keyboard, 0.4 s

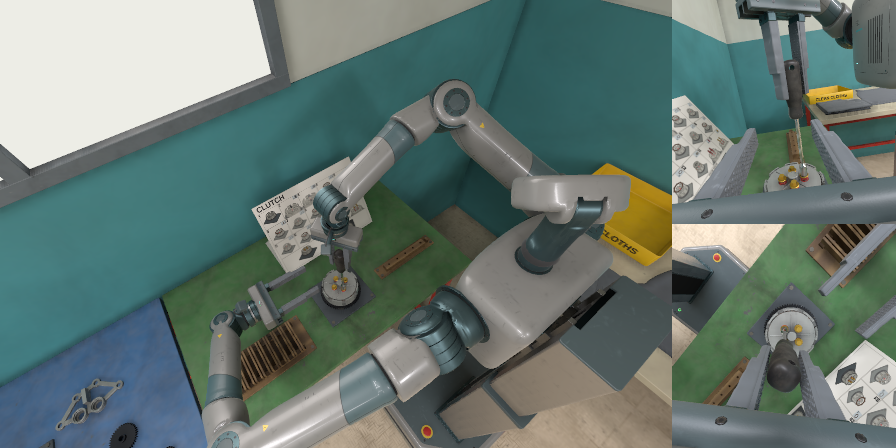R -48 795 462, 0 100 0, -93 0 37, 36. L -147 834 425, 84 3 54, 54 0 -84, 70. Base. Camera 1065, -6 80 60, 100 8 0

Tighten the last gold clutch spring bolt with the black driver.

R> q3 z8
